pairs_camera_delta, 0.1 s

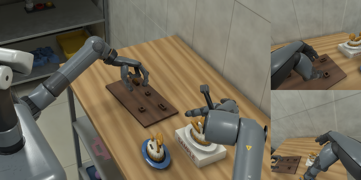R 200 54 1095, -41 3 91, 90 -18 40, 96, tips 17 -13 122, 29 106 124, 6 107 125, -18 107 121. L 9 -18 1516, 32 94 14, -90 34 -26, 40, tips 17 -18 123, 26 -75 125, 6 -75 125, -13 -40 66. Base. Camera 1029, 0 -79 -62

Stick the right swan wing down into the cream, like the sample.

L: position x=-18 y=-30 z=+39 rotation rx=+3.0 ry=+1.2 rz=-4.8 grip=+1 thumb thumb_x=+0 thumb_y=+0 thumb_z=+0 index index_x=+0 index_y=+0 index_z=+0 middle middle_x=+0 middle_y=+0 middle_z=+0 ring ring_x=+0 ring_y=+0 ring_z=+0 | base forward=+0 left=+0 turn_left=+0.0
